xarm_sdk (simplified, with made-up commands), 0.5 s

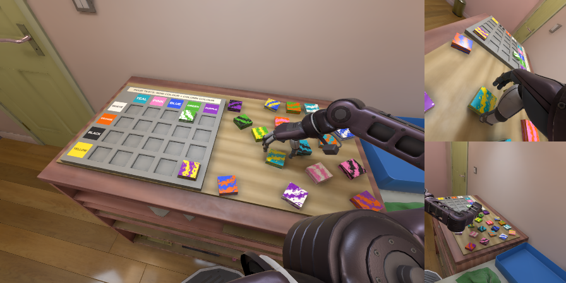R 305 -391 936, 0 0 -100, 82 57 0, 61, tips 13 2 104, 20 76 105, 5 76 105, -8 34 56, -18 32 50. Base. Head -31 50. Camera 116 -44 1384, 56 -33 -76, -52 -86 0
arm.set_servo_cartesian([305.4, -391.3, 936.0, 179.8, -0.2, 124.6])
arm.set_gripper_position(649)
arm.move_thumb(12.9, 2.4, 104.4)
arm.move_index(19.9, 76.5, 105.2)
arm.move_middle(5.4, 76.4, 104.9)
arm.move_ring(-8.5, 33.9, 55.5)
arm.move_little(-18.0, 32.4, 50.1)
base.move(0.0, 0.0, 0.0)
head.move(-31.2, 49.5)

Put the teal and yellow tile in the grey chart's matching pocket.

arm.set_servo_cartesian([306.2, -390.8, 912.1, 179.8, -0.2, 124.6])
arm.set_gripper_position(650)
arm.move_thumb(13.0, 2.5, 104.4)
arm.move_index(20.0, 76.3, 105.2)
arm.move_middle(5.5, 76.3, 104.9)
arm.move_ring(-8.5, 33.9, 55.7)
arm.move_little(-17.4, 32.5, 49.4)
